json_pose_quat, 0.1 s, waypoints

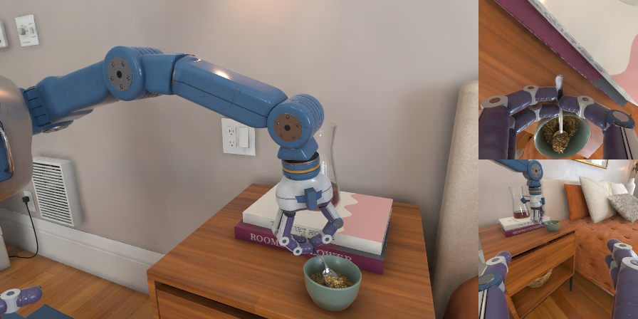R 539 -138 121, 65 74 -13, 75 -66 1, 126, tips 0 -75 146, 12 74 147, -12 74 147. L 730 241 52, 8 13 -99, 82 55 14, 0, tips 0 10 129, 12 -9 129, -12 -5 130. Camera 844 -239 361, -44 85 -28, 89 44 -4
{"right": {"position": [0.539, -0.138, 0.121], "rotation": [0.269, -0.685, -0.313, -0.601], "gripper": 0.126, "thumb": [0.000, -0.075, 0.146], "index": [0.012, 0.074, 0.147], "middle": [-0.012, 0.074, 0.147]}, "left": {"position": [0.730, 0.241, 0.052], "rotation": [0.004, 0.466, 0.882, 0.074], "gripper": 0.000, "thumb": [0.000, 0.010, 0.129], "index": [0.012, -0.009, 0.129], "middle": [-0.012, -0.005, 0.130]}}

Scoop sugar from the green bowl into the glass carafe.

{"right": {"rotation": [0.267, -0.685, -0.313, -0.601]}, "left": {"position": [0.730, 0.242, 0.049], "rotation": [0.043, 0.460, 0.887, 0.020], "thumb": [0.000, 0.008, 0.128], "index": [0.012, -0.008, 0.129], "middle": [-0.012, -0.004, 0.129]}}
